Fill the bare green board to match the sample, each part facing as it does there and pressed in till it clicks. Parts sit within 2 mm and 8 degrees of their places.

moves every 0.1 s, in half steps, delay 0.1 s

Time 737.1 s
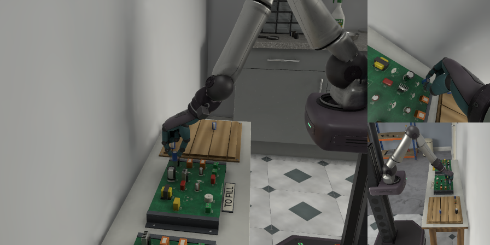C523 R492628493496600501402496518003t515535624i516560625m507545563r490543556l478542551e562502517

R500524496
R502516499
R503512501
hold
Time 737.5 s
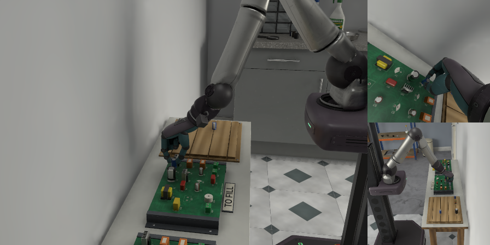C523 R492632492496600501402496518003t515535624i516560625m507545563r490543556l478542551e558505517

R501504502
hold
hold
hold
hold
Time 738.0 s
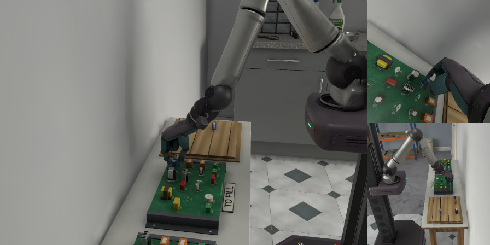C523 R492633492496600501402496518003t515535624i516560625m507545563r490543556l478542551e557506517

hold
R503498503
R504498505
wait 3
R502500499
R502504499497498499500
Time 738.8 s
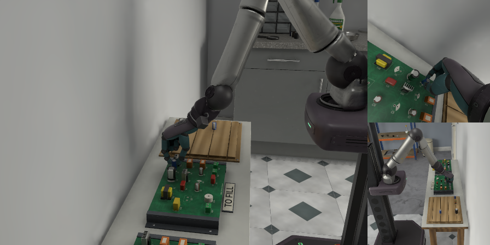C523 R492633492496600501402496518003t515535624i516560625m507545563r490543556l478542551e557506517

R504506498
R503508501
R503508501
R503508501
